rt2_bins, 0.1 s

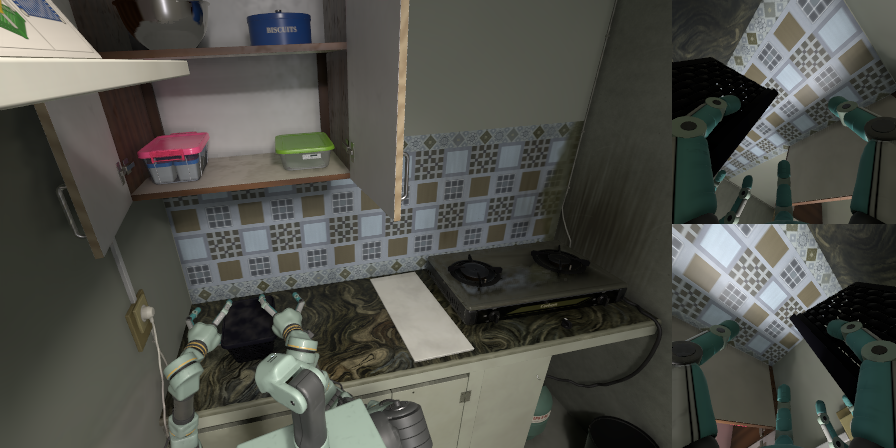R 554 -44 1139, 100 6 -7, -8 96 -26, 109, tips 0 -63 146, 54 30 147, -54 32 146. L 587 147 1139, 91 -40 -8, 40 88 26, 109, tips 0 63 147, 55 -30 147, -54 -31 146. Base. Camera -378 80 1864, 85 -31 -43, -36 -93 -4

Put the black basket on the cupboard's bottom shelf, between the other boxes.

0 128 128 134 128 128 128 54 128 128 128 128 128 128 128 128 128 128 128 134 128 128 128 55 128 128 128 128 128 128 128 128 128 128 128 128
